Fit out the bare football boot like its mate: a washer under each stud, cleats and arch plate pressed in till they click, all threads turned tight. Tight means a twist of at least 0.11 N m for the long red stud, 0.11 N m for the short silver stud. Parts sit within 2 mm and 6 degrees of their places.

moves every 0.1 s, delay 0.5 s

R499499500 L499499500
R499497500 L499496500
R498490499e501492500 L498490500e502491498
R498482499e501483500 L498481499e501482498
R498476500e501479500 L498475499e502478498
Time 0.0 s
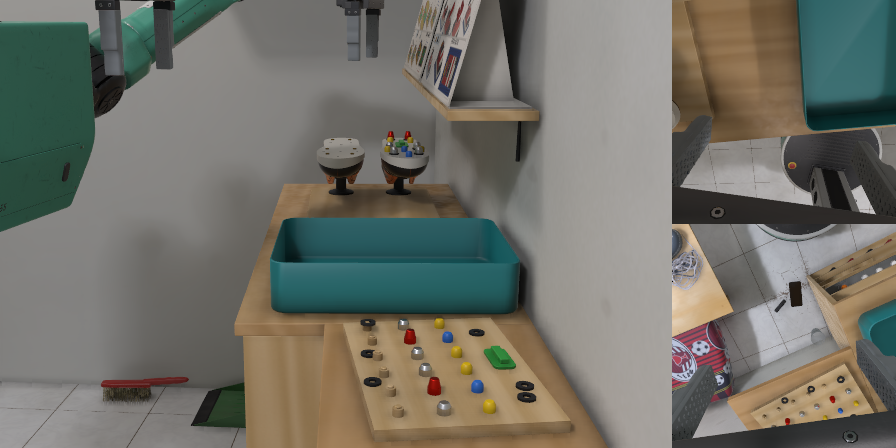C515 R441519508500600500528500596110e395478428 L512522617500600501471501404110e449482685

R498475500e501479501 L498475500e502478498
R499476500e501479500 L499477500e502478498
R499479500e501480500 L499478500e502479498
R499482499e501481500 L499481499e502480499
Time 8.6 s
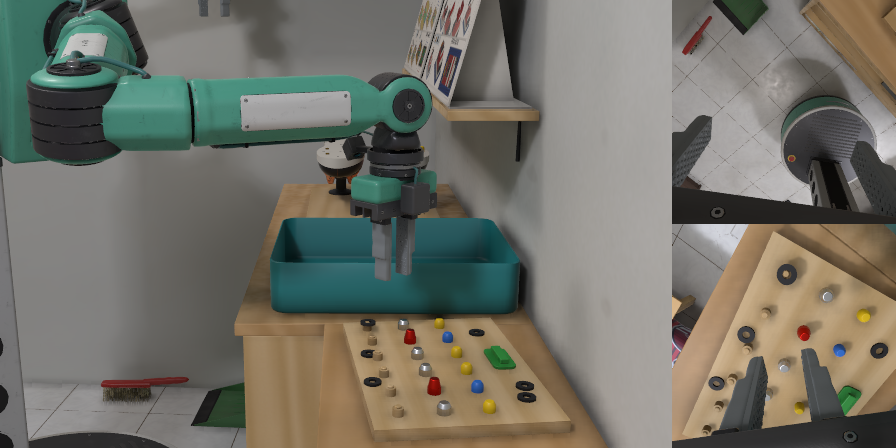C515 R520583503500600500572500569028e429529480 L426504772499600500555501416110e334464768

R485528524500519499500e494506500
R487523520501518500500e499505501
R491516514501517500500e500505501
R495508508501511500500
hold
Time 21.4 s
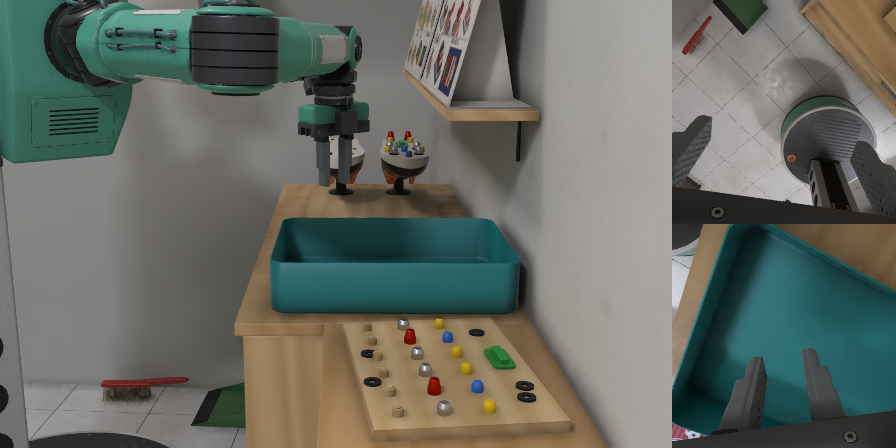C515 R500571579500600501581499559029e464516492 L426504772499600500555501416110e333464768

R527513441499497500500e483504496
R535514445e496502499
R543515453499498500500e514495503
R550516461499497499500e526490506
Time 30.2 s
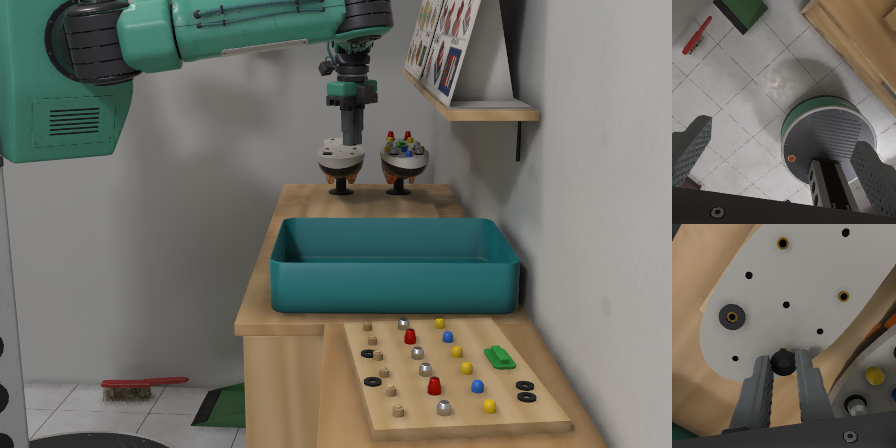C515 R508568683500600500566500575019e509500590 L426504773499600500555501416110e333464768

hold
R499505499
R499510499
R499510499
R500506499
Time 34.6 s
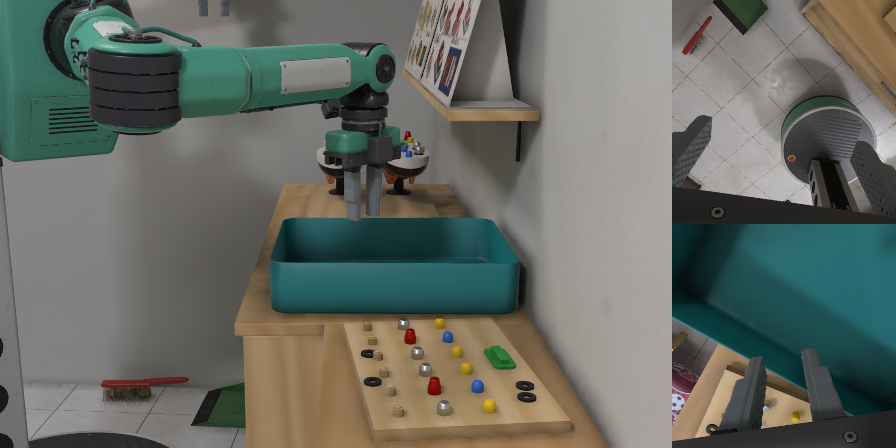C515 R511577543500600502575499567029e437523481 L426504772499600500555501416110e333464768

R500522449e488503499
R499524461499501499500e495503500
R499523478499501499500e499501500
R499520492e501500500
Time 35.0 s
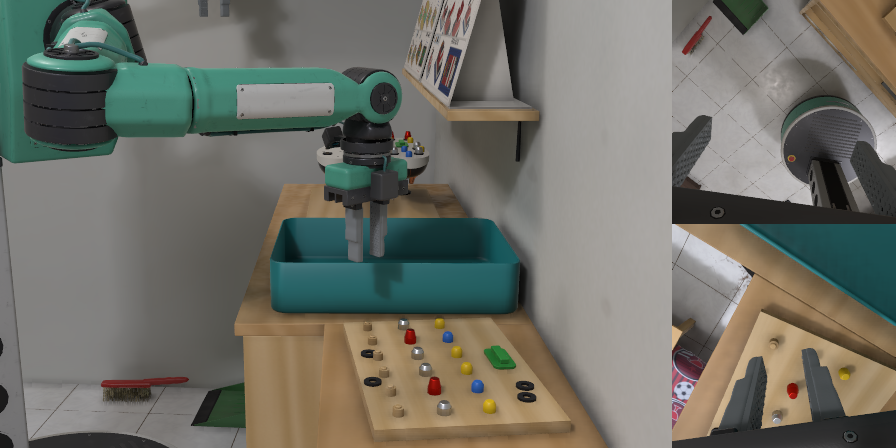C515 R512585515500600501576499564029e424526478 L426504772499600500555501416110e334464768

R499511499e502500500
Re501500500
R499499501
hold
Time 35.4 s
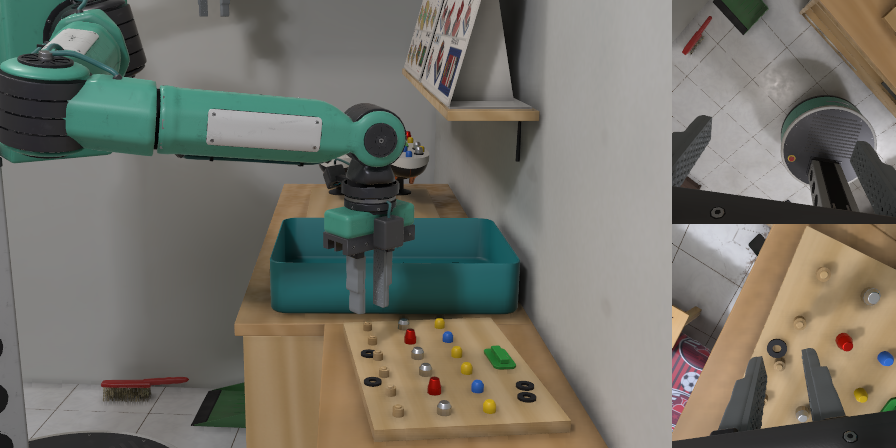C515 R512595495501600502578499563029e420527478 L426504772499600500555501416110e334464768

hold
hold
R499498501
R499498502
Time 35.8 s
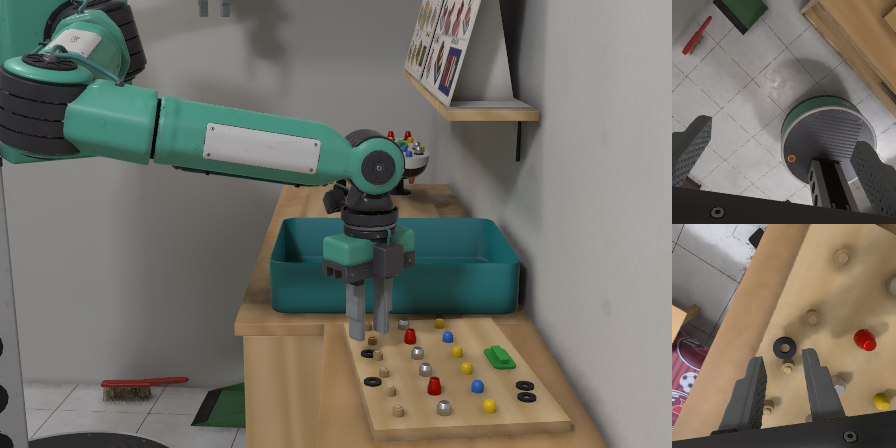C515 R512600494501600501578499563029e421527478 L426504772499600500555501416110e334464768

hold
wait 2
R499505500
R499512499
R499515499e504503501
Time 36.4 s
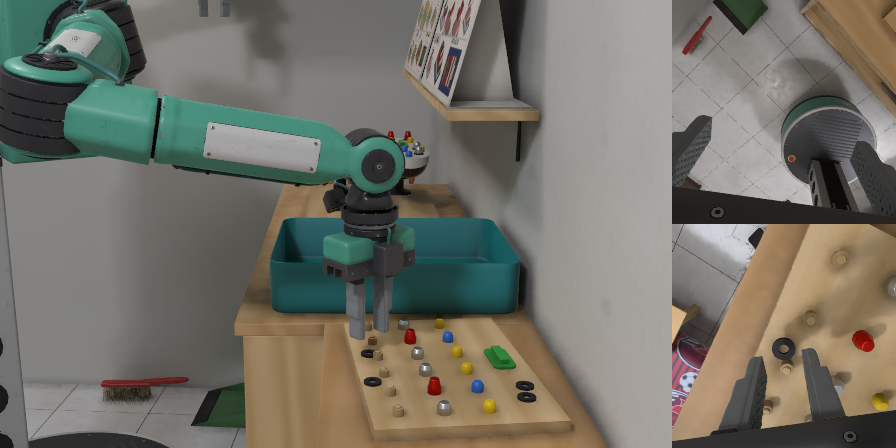C515 R512599495501600501578499563029e421527478 L426504772499600500555501416110e334464768

R499514500e504503501
R499508501500500500500e504502501
R499502500
hold
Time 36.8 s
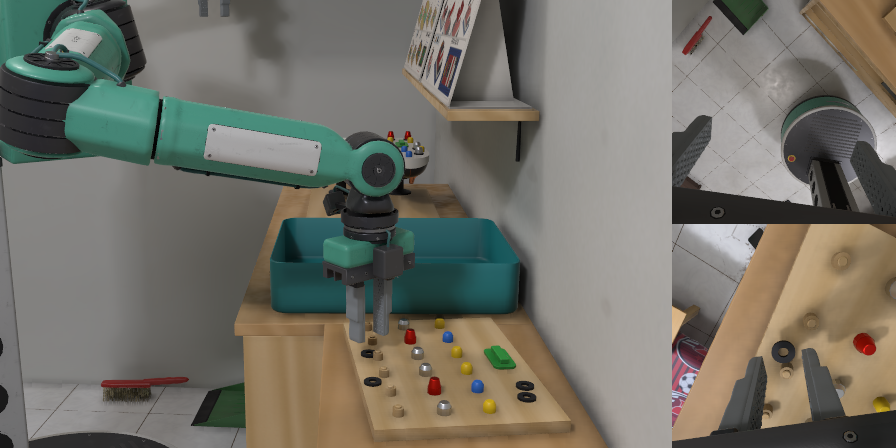C515 R512602494501600501578499563029e422527478 L426504772499600500555501416110e334464768

hold
R499500500500500500471
hold
hold
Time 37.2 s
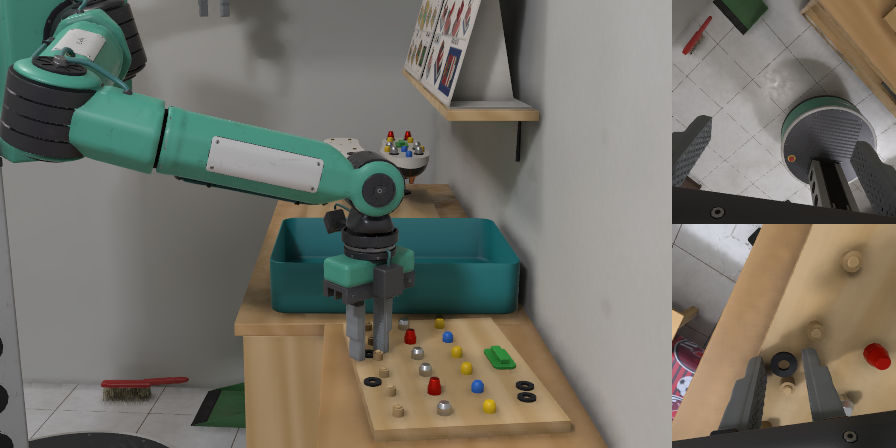C515 R512606494500600501578499563029e423528478 L426504772499600500555501416110e334464768

hold
hold
hold
R499485501
R499470504e495498499
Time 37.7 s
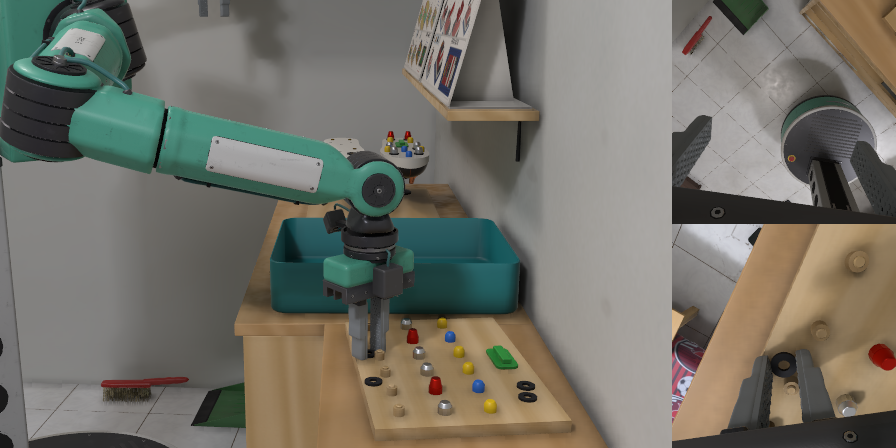C515 R512606494500600501578499563020e423528478 L426504772499600500555501416110e334464768

R498463517500502500500e496498499
R497461533500504500500e503497500
R496465547500505500500e507495500
R495471557500505500500e513497501
R495475561500505500500e519498502
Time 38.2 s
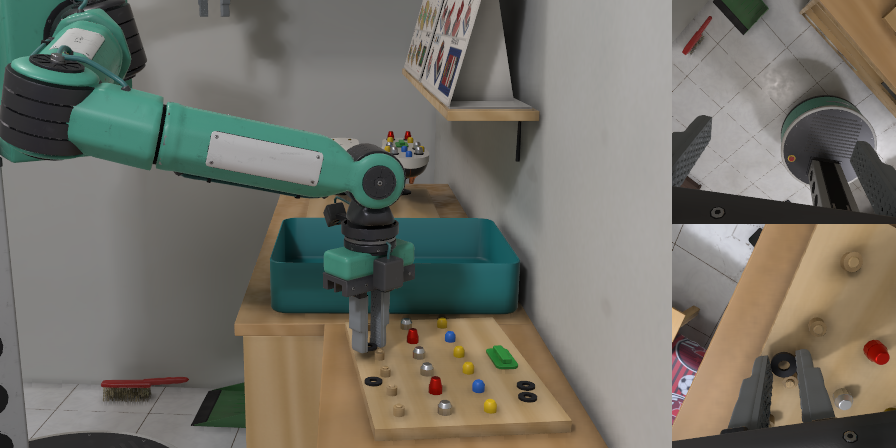C515 R512600495500600501578499563020e421527478 L426504772499600500555501416110e334464768

R495478563501505500500e527495504
R495479564501505500500e533495506
R494479563501505500500e538494509
R494479563501505500500e542489511
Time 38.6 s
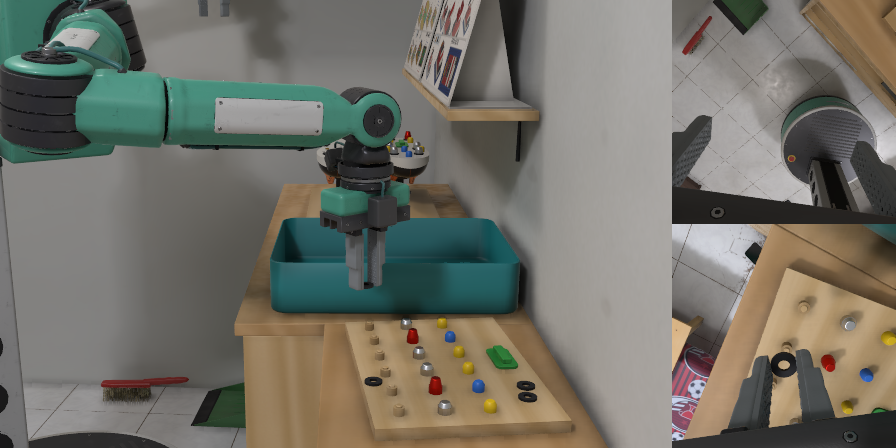C515 R510585514501600500582499557020e424526478 L426504772499600500555501416110e334464768

R494479564501505500500e547488515
R495480564501505500500e552485520
R495481563501505500500e554481525
R494483564501505501500
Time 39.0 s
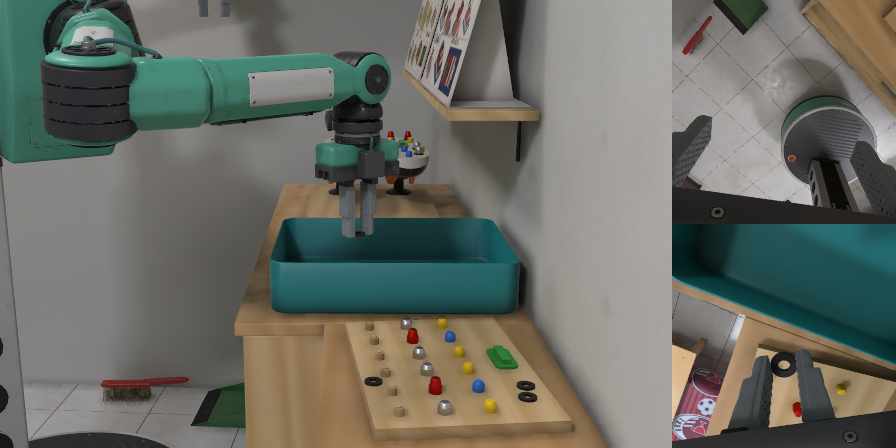C515 R508576542501600500586499551020e437524481 L426504772499600500555501416110e334464768

R494484565501506500500
R494487565501506500500
R494488564501505500500e551476548
R494490565501505500500e548475553
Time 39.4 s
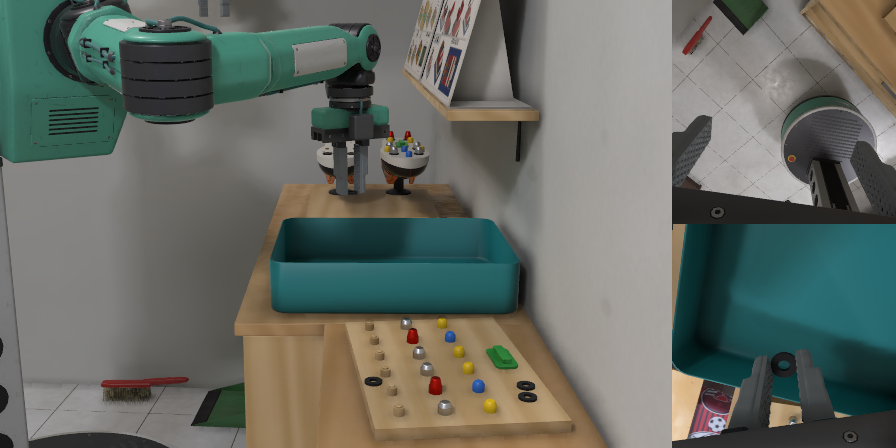C515 R506567570500600500590500544020e459517489 L426504772499600500555501416110e333464768

R494491565501505500500e544477559
R494494566501505500500e539481562
R495496566501505500500e534484565
R495497565500505500500e529488568
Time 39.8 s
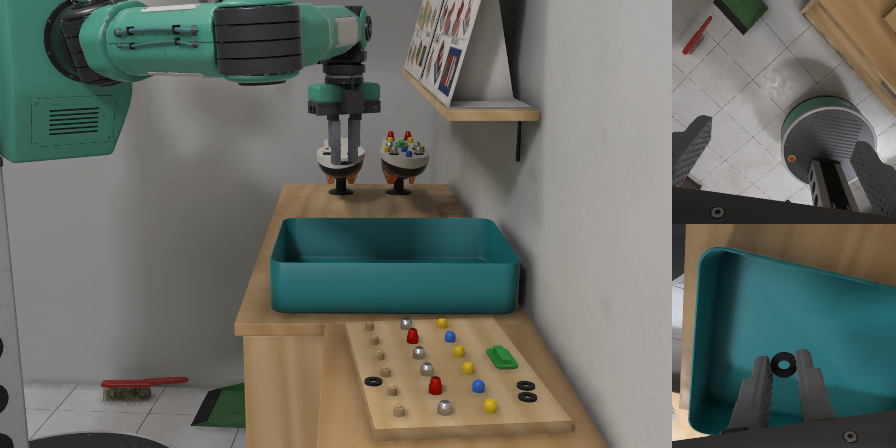C515 R503562599500600500593500536020e483507508 L426504772499600500555501416110e333464768

R494499565500505500500e523489568
R494500565501505499500e517492568
R495500565501506499500e512496568
R496500565501506500500e507498567
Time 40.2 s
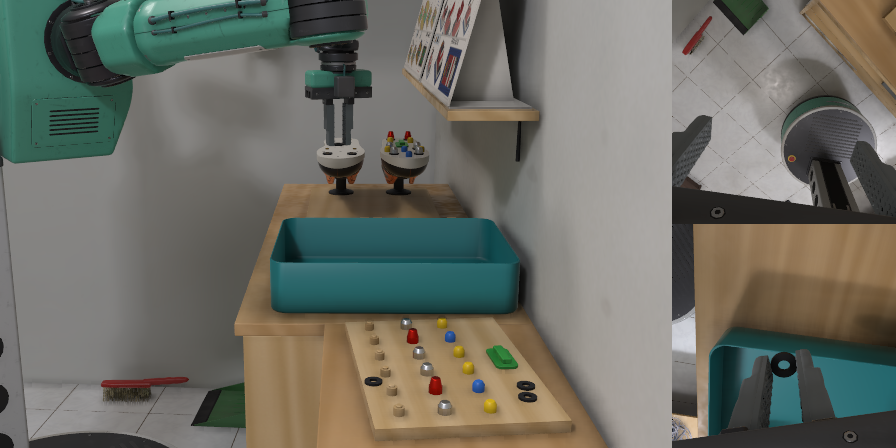C515 R501559628500600500596500528020e500498535 L426504772499600500555501416110e333464768

R496501565501505500500e502499566
R496501565501505499500e497500566
R496502564501505499500e493503565
R496507555501505500500e491507556
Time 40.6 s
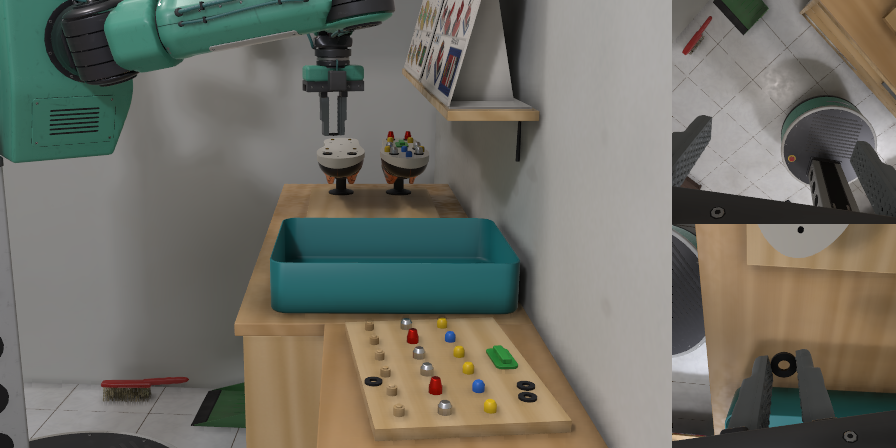C515 R498559658500600499598500520020e508494566 L426504772499600500555501416110e333464768

R497514544501505500500
R500518524501504499500
R502519507
R503512499501501500500
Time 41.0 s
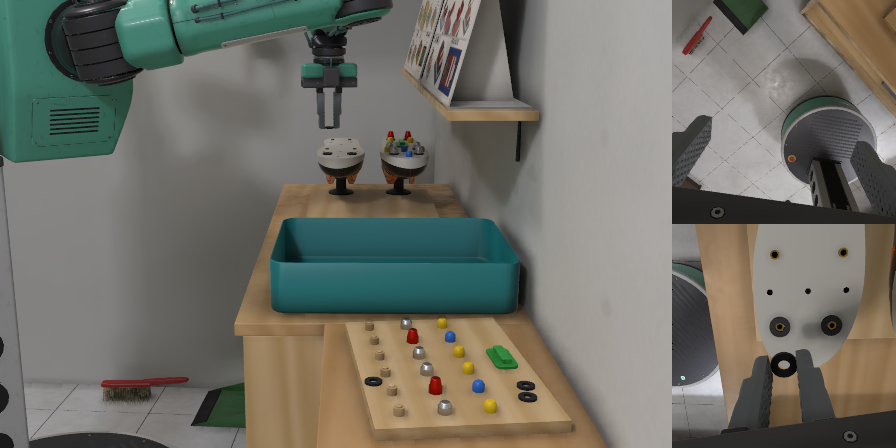C515 R495560687500600499599500513020e507493595 L426504773499600500555501416110e333464768

hold
hold
hold
hold
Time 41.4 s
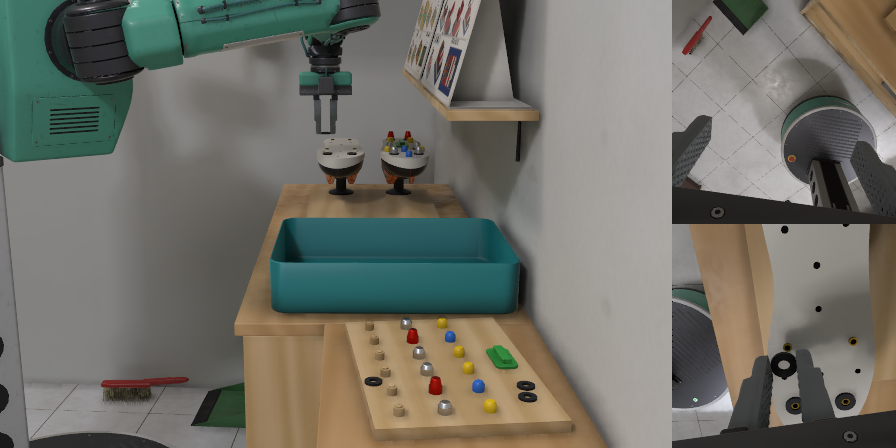C515 R494567700500600500600500507020e505498608 L426504773499600500555501416110e333464768

R500500498
R500500497
R500500496
hold
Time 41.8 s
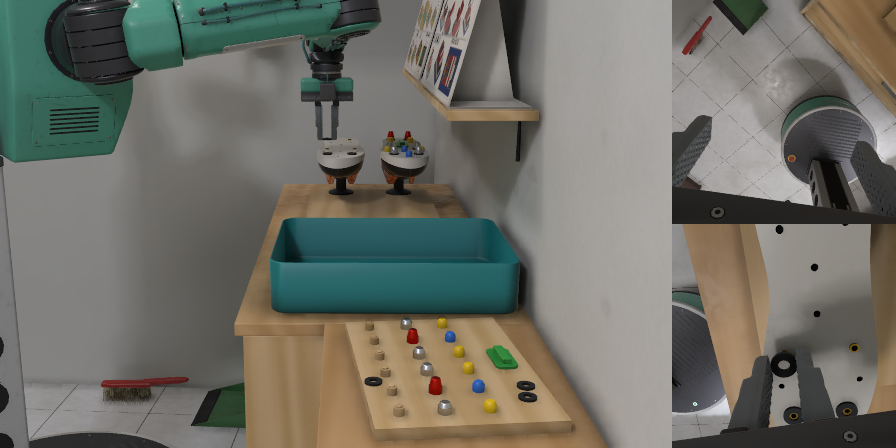C515 R495568700500600500600500506020e505499608 L426504773499600500555501416110e333464768

hold
R499500499
R499506499
R500511498
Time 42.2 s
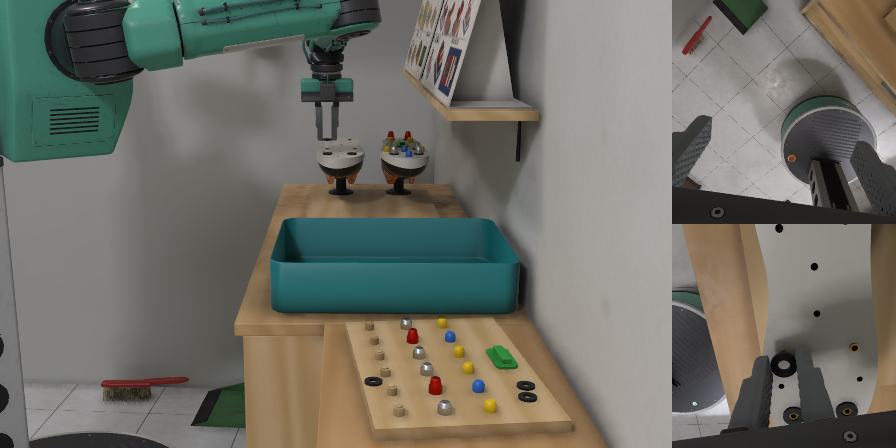C515 R495568700500600500600500506020e505499607 L426504773499600500555501416110e333464768

R500510498
R500506499
R499503499500500500500
R499502499
R500501499
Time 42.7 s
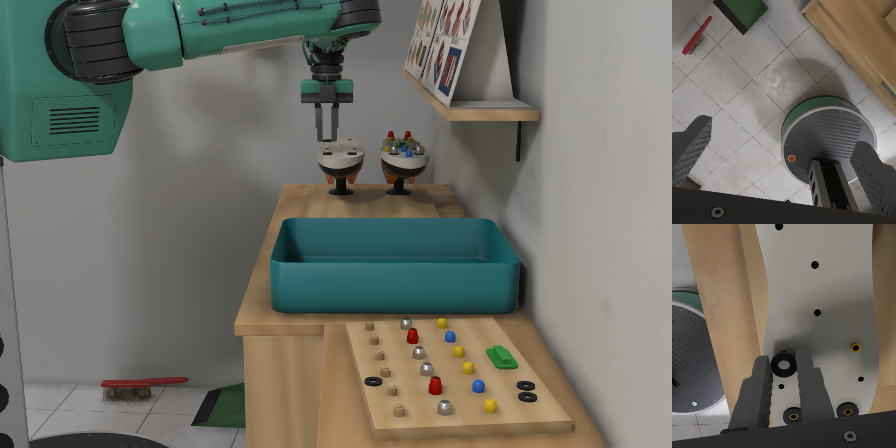C515 R495571699500600500600500506020e505500608 L426504773499600500555501416110e333464768

hold
hold
R500500498500500500510
R500500498500500500508
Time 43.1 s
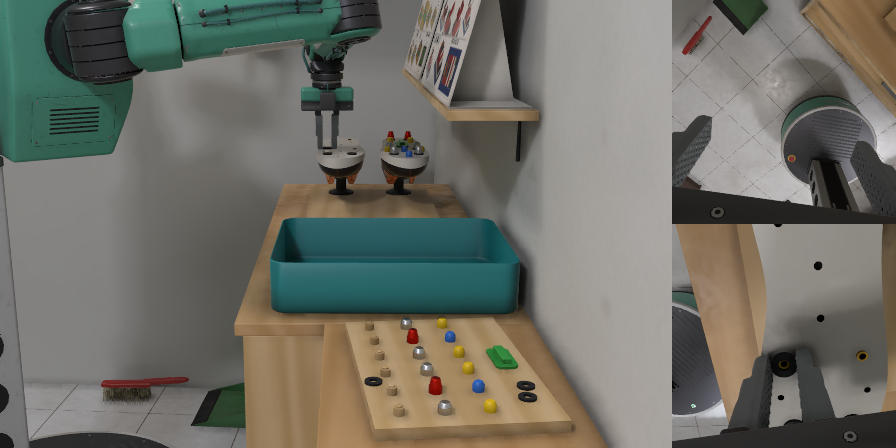C515 R495573699500600500600500506020e505501608 L426504773499600500555501416110e333464768

hold
hold
hold
hold
hold
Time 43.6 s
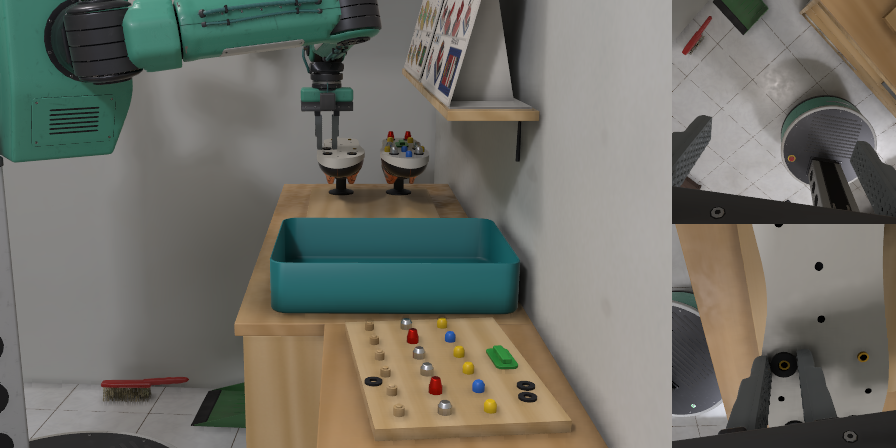C515 R495573699500600500600500506030e505501608 L426504773499600500555501416110e333464768

R500487498
R500474495
R501468480
R502472462500501500500
R504482448
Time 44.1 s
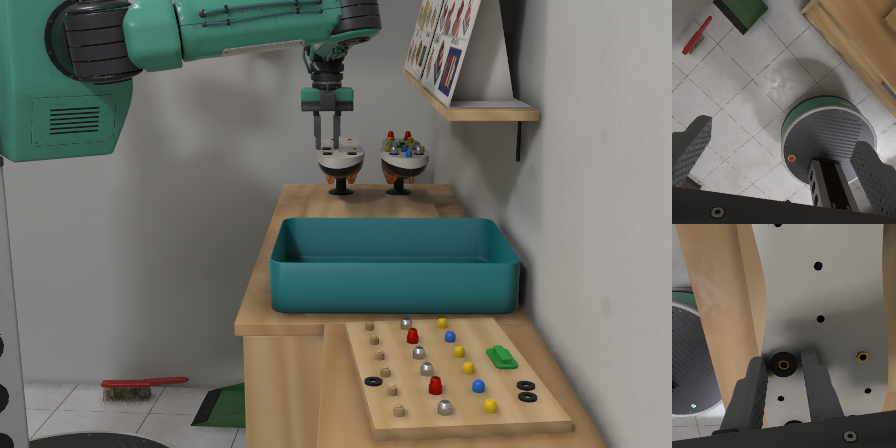C515 R495573699500600500600500506028e505501608 L426504773499600500555501416110e333464768

R504492440500501500500e507493444
R504498436500502500500e504496441
R504501436
R504502436500501501500
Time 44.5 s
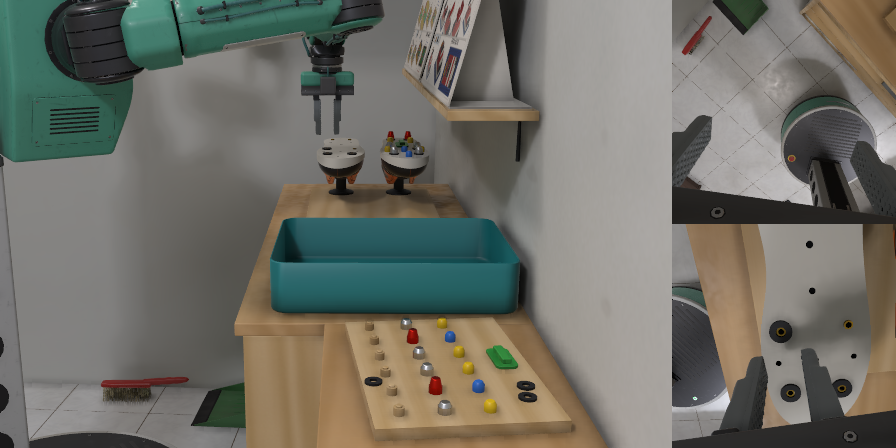C515 R495562691500600500600500506028e507495599 L425504773499600500555500416110e333464768

R504504435500502501500
R504504435
R504505436499501500500e484509439
R504506436499501500500e479510440
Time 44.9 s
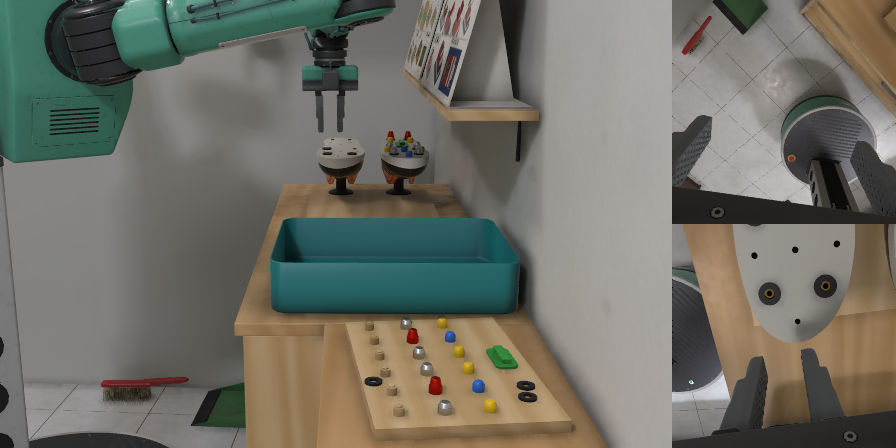C515 R498560664500600500600500504028e509493572 L426504772499600500555501416110e333464768

R504506436499501500500e474513440
R504507436499502500500e469515442
R504508437
R504508438500501500500
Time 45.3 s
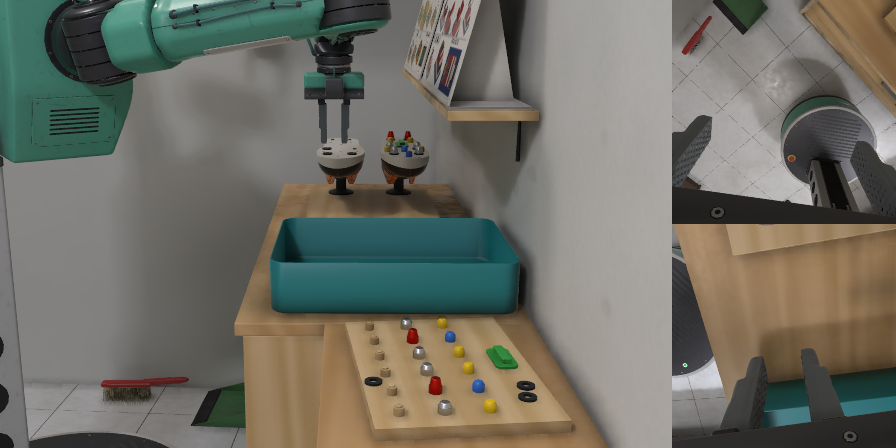C515 R500562636500600501600500502028e504498543 L426504772499600500555501416110e333464768

R504509437500501500500
R503510437499502500500
R503510438
R504510438499501500500
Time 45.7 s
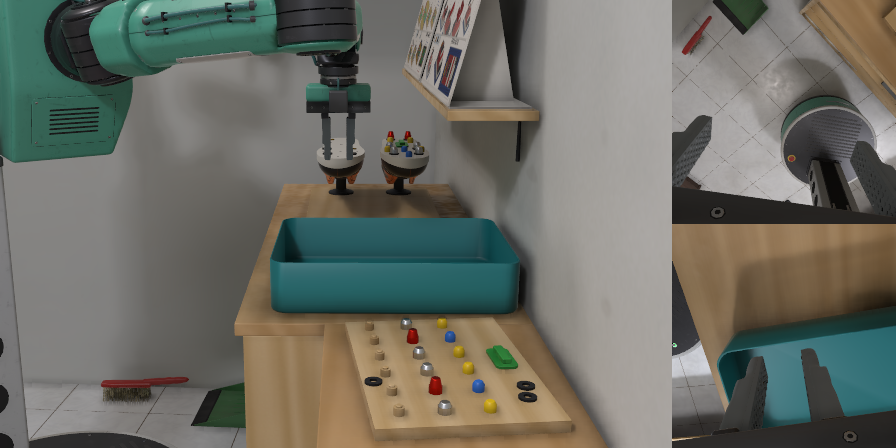C515 R502565612500600501600500500028e494502522 L426504772499600500555501416110e333464768

R504511438e449520472
R503511438500502500500e450519477
R503511439e453515482
R504511438499501500500e455513485
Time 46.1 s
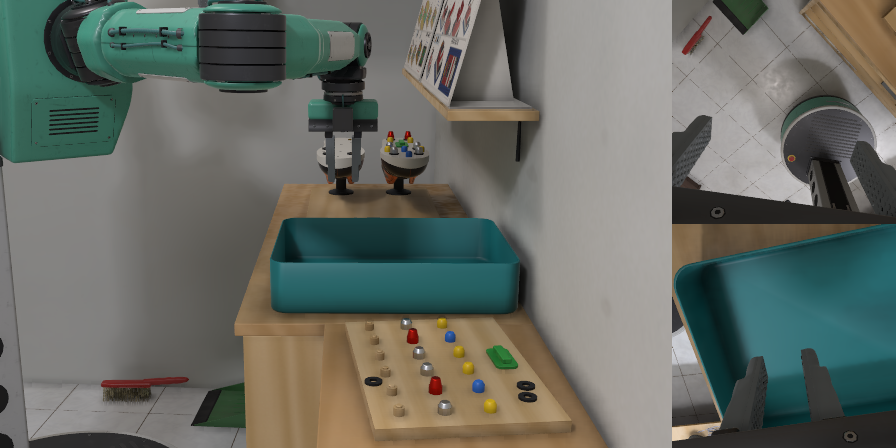C515 R504570580500600501600500498028e467514494 L426504772499600500555501416110e333464768

R504511438499501500500e461511490
R503511439499502500500e466508493
R504511439e469505494
R504511439499501499500e473504496
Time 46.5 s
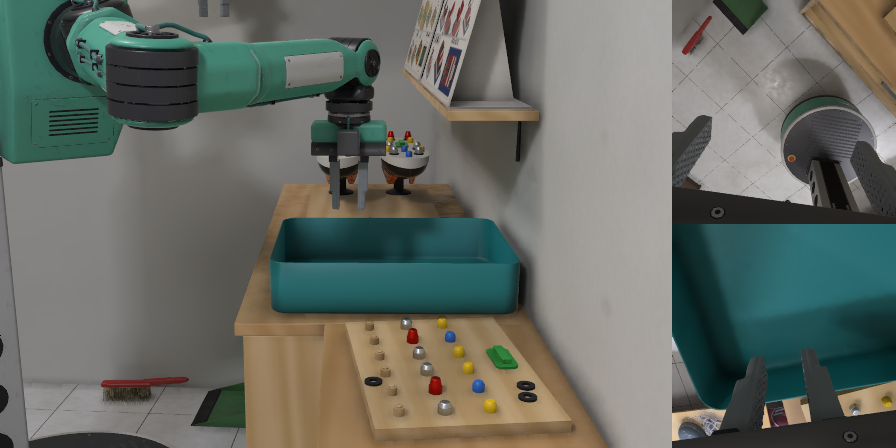C515 R506576553500600502600501496028e444522483 L426504772499600500555501416110e333465768

R504511438e479505498
R503511439500502500500e485503499
R503511439e489501499
R504511439499501500500e495502500
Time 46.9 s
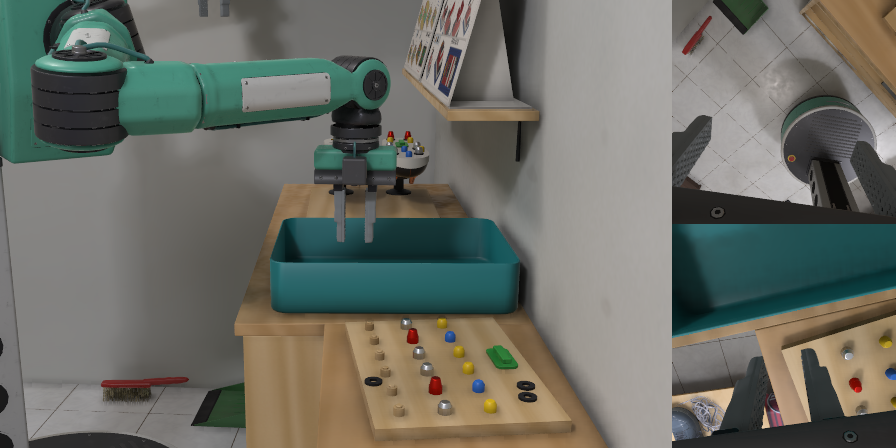C515 R508581525500600501600501494028e427526479 L426504772499600500555501416110e333464768

R504512441499501500500e499501500
R504516449499502499500e503499500
R503520460e504503501
R502521478
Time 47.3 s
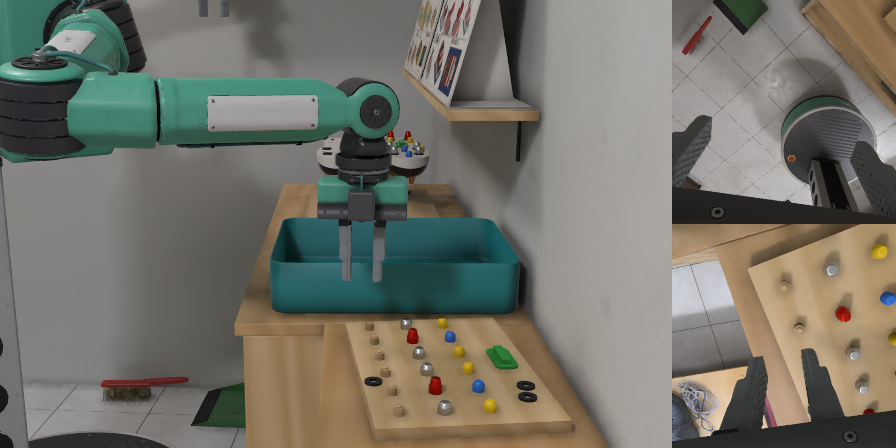C515 R510587498500600502600501491028e419528478 L426504772499600500555501416110e334464768

R501519493
R500511500
hold
R499499501500501500500
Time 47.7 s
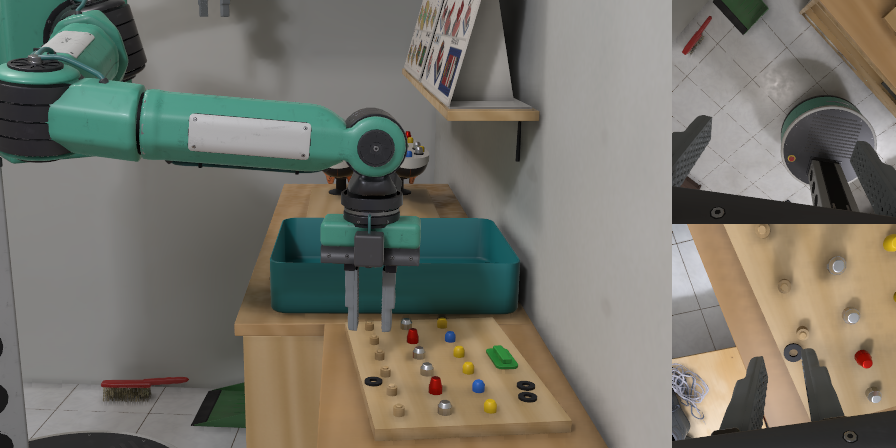C515 R512594475500600502599500489028e419529478 L426504772499600500555501416110e334464768

hold
hold
hold
hold
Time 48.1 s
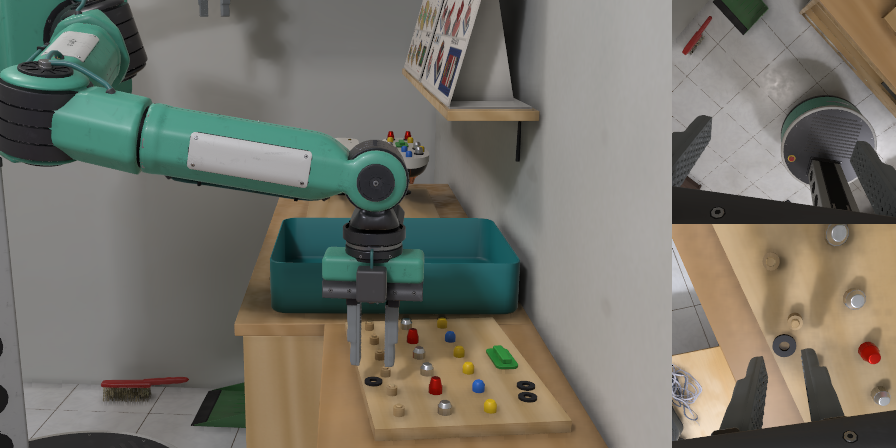C515 R513600473500600501599500489028e420529478 L426504772499600500555501416110e334464768

R499498501
R499497502
R498497502
hold
R499499500
hold
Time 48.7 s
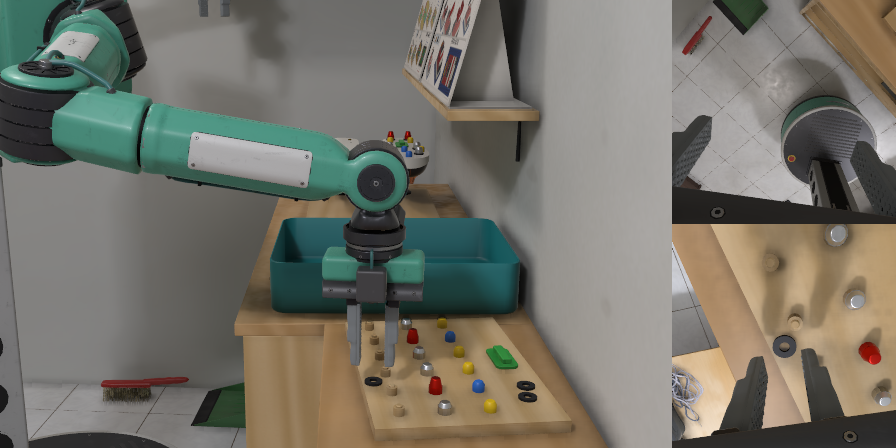C515 R513600473500600501599500488028e420529478 L426504772499600500555501416110e334464768

R499500500
R500505501
R501511501
R500514500e504505501
R499514500e502506501
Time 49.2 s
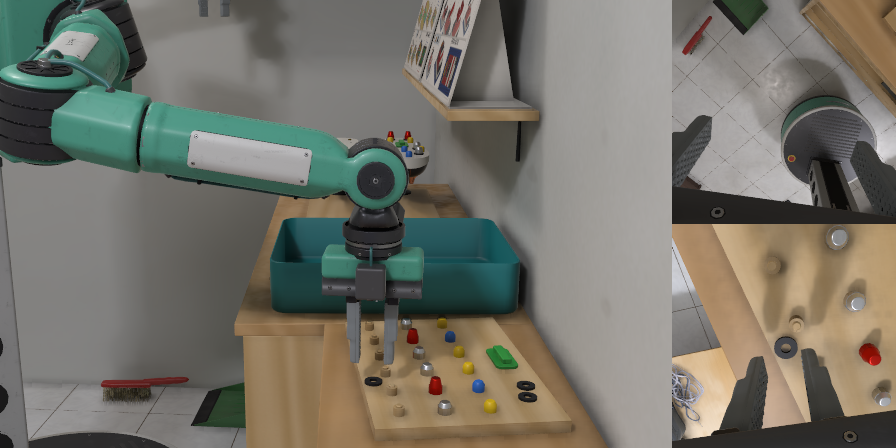C515 R512600474500600501599500488028e420529478 L426504772499600500555501416110e334464768

R499508500
R499502500
hold
hold
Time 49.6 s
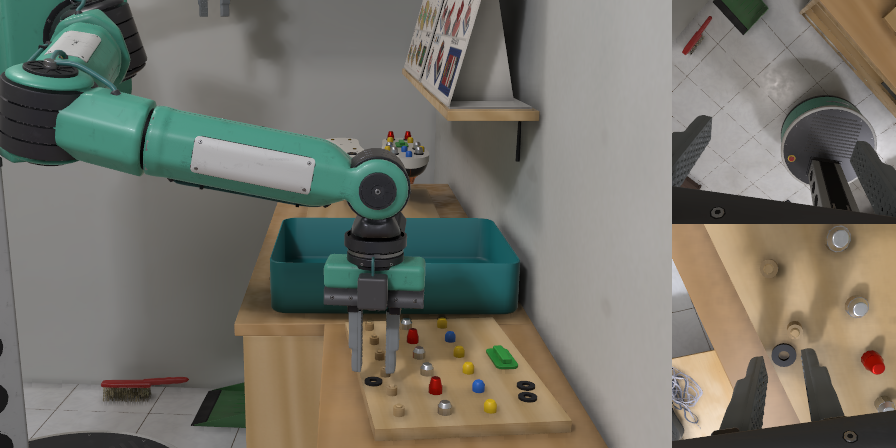C515 R513604474500600501599500488028e422530479 L426504772499600500555501416110e334464768

R499499500500500500472
hold
hold
hold
hold
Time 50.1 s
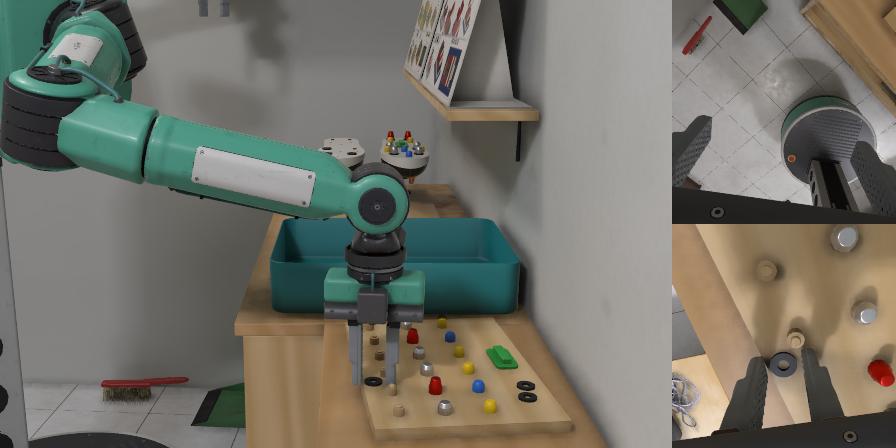C515 R513606474500600501599500488028e422531479 L426504772499600500555501416110e334464768

hold
hold
hold
R498500500
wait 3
R499487500
R499473503e496496499
R499465517500499500500e495496499
R499465533e497495499
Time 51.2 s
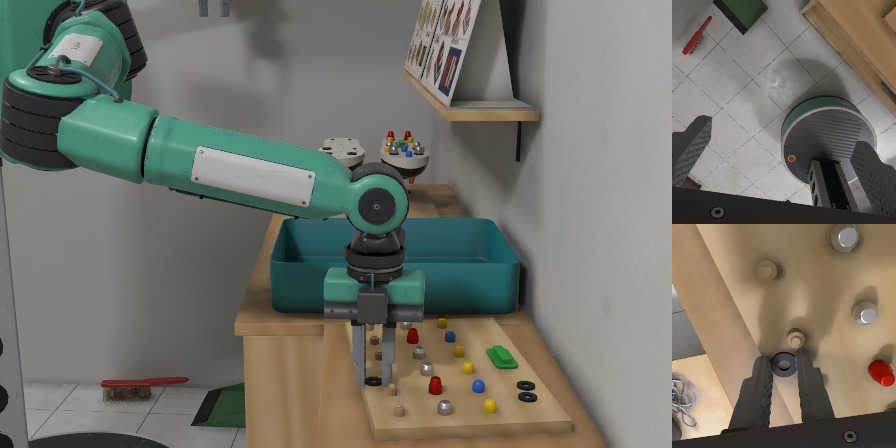C515 R513606474500600501599500488020e422531479 L426504772499600500555501416110e334464768

R500470547500498500500e500494499
R500477556e505497500
R499483561501498500500e511498501
R499486562501498500500e514497501
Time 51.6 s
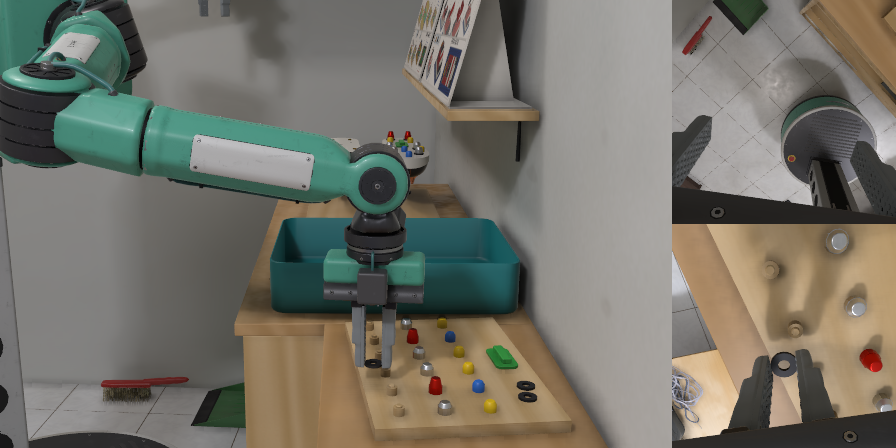C515 R513599475500600501599500489020e421530478 L426504772499600500555501416110e334464768

R499488562501498500500e519497502
R499487563501498500500e524496503
R499487563500498500500e531493505
R499488562500498500500e535493507
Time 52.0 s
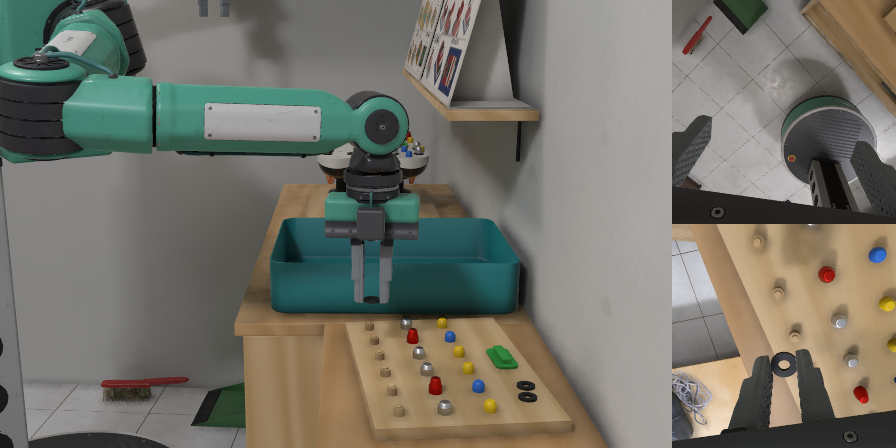C515 R513587500500600501600500492020e421527478 L426504772499600500555501416110e334464768

R498488562501498500500e537493509
R498487562501498500500e543489513
R499487562501498500500e546487516
R499488562501498500500
